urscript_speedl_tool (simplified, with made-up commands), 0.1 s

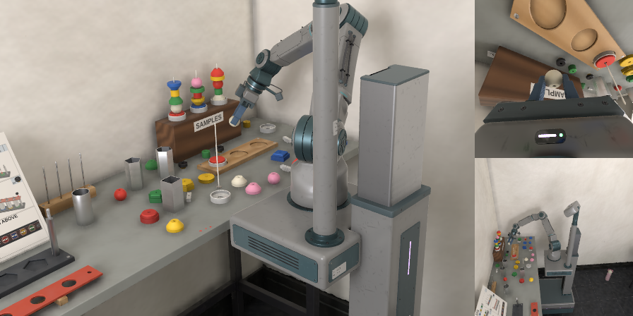R -42 681 1967, -54 84 0, -2 -1 -100, 34. Base. Camera 789, -2 39 92, 100 5 0

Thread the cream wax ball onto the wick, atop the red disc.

speedl(in_tool([-0.100, 0.145, -0.059, -0.35, 0.01, -0.59]), a=5)
rq_move(199)
set_base([0.000, 0.000, 0.00])
